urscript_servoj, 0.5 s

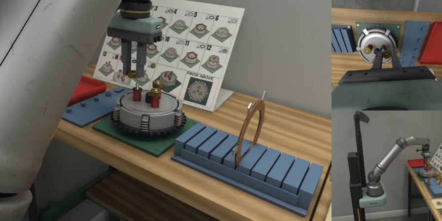R joints 4 37 42 79 -25 74 -149, 578 215 132, 0 0 -100, -12 99 0, 24. Torso joints 441. Camera 23 -223 372, 77 48 -43, 55 -83 7
servoj([0.0755, 0.6383, 0.7307, 1.3709, -0.4287, 1.2922, -2.5927])
rq_move(200)
set_torso([0.441])

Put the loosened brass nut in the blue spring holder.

servoj([-0.1894, 0.6416, 0.4848, 1.2991, -0.2955, 1.2727, -1.4823])
rq_move(255)
